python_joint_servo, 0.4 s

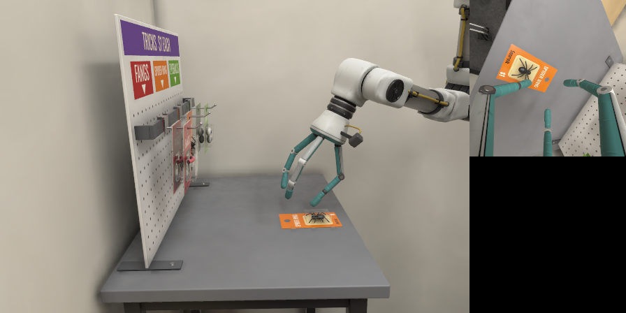R joints -15 11 -13 123 -6 -80 36, 442 -263 883, 47 -10 -88, 82 -30 48, 80, tips 0 -46 200, 39 23 199, -40 23 199. Torso joints 545. Base. Camera 808 487 1192, -28 -93 -25, -95 30 -5
arm.servo_j([-0.261, 0.194, -0.222, 2.141, -0.112, -1.396, 0.623])
arm.gripper.move(0.080)
arm.move_thumb(0.000, -0.046, 0.200)
arm.move_index(0.039, 0.023, 0.199)
arm.move_middle(-0.040, 0.023, 0.199)
torso.move(0.545)
base.move(0.000, 0.000, 0.000)

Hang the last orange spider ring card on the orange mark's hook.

arm.servo_j([-0.101, 0.151, -0.239, 2.110, 0.038, -1.834, 0.607])
arm.move_thumb(0.000, -0.047, 0.200)
arm.move_index(0.040, 0.023, 0.199)
arm.move_middle(-0.040, 0.023, 0.200)
